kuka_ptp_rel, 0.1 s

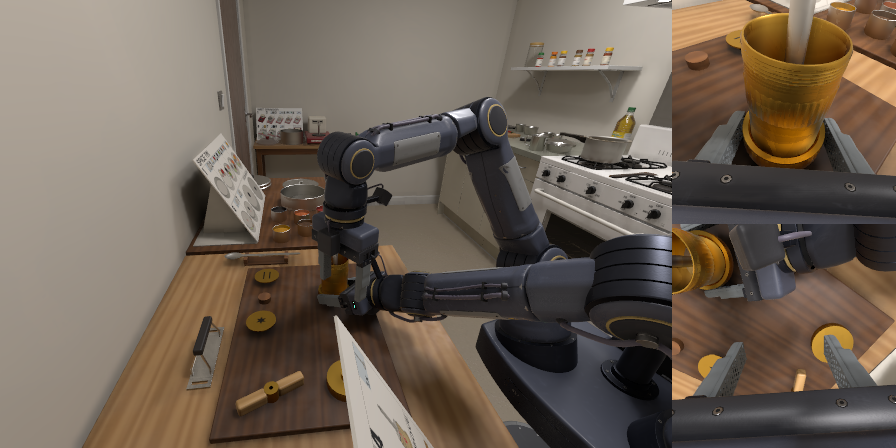R joints -1 25 10 74 -24 86 -10, 505 -238 989, -1 -1 -100, -39 92 0, 76. L joints -38 67 19 80 21 -14 128, 465 -366 868, 42 -80 -43, -88 -47 0, 73. Torso joints 396. Base. Camera 695 185 1323, -34 -84 -43, -93 37 2

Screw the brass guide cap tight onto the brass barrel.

R: PTP_REL {A1 -0.86, A2 2.54, A3 0.97, A4 0.41, A5 -0.69, A6 -1.85, A7 -2.41}
R: GRIP(80.2)
L: GRIP(63.6)
